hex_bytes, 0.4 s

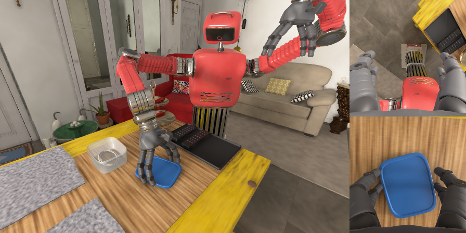R -36 387 406, 28 93 -22, -62 0 -78, 109, tips 19 -63 147, 18 62 147, -18 66 146, -18 -65 146. L 407 27 614, 0 100 -1, -100 0 -3, 126, tips 18 74 147, 18 -74 147, -18 -74 147, -18 74 147. Camera 410, 1 43 91, 100 -1 0

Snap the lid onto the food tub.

7F78017FB8008008000008007968008008648018008A281580075C811800800800800800800000800800800800800800800800800800800800
